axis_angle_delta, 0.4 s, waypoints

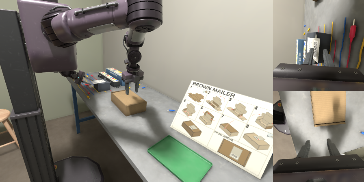R 395 -170 993, 9 14 -99, 100 1 9, 50. L 295 376 880, 87 -18 -45, -46 -4 -88, 28. Base. Camera 25 -813 1303, 49 79 -38, 86 -50 7

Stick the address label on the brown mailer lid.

right position: -0.1 0.0 0.0
left position: 1.1 0.1 0.8; rotation: 0.32 0.17 0.93 0.4; gripper: 0.1
base: 0.0 0.0 0.0
